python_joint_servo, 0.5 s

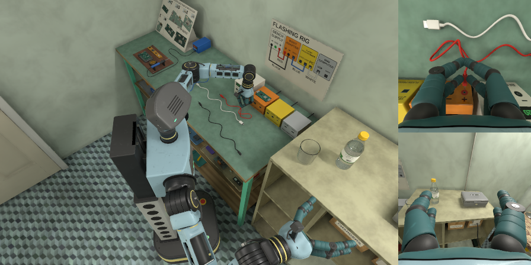R joints 20 56 44 121 -98 75 -100, 456 -411 471, 96 28 -7, 29 -94 18, 112, tips 19 -66 131, 19 66 131, -19 66 131, -19 -66 131. L joints 60 72 -62 91 85 -92 -42, 457 422 55, -6 -5 -100, -52 85 0, 0, tips 19 4 131, 19 -5 133, -19 -9 131, -19 11 131. Torso joints 655. Base. Camera 153 -582 1157, 1 61 -80, 99 -12 -7
right.servo_j([0.345, 0.979, 0.772, 2.110, -1.714, 1.307, -1.750])
right.gripper.move(0.112)
right.move_thumb(0.019, -0.066, 0.131)
right.move_index(0.019, 0.066, 0.131)
right.move_middle(-0.019, 0.066, 0.131)
right.move_ring(-0.019, -0.066, 0.131)
left.servo_j([1.054, 1.262, -1.084, 1.580, 1.481, -1.611, -0.740])
left.gripper.move(0.000)
left.move_thumb(0.019, 0.004, 0.131)
left.move_index(0.019, -0.005, 0.133)
left.move_middle(-0.019, -0.009, 0.131)
left.move_ring(-0.019, 0.011, 0.131)
torso.move(0.655)
base.move(0.000, 0.000, 0.000)

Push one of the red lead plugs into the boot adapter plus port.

right.servo_j([0.345, 0.980, 0.769, 2.109, -1.715, 1.305, -1.749])
left.servo_j([1.081, 1.202, -1.082, 1.475, 1.443, -1.624, -0.789])
left.gripper.move(0.001)
left.move_thumb(0.019, -0.018, 0.117)
left.move_index(0.019, 0.030, 0.107)
left.move_middle(-0.019, 0.022, 0.110)
left.move_ring(-0.019, -0.022, 0.110)
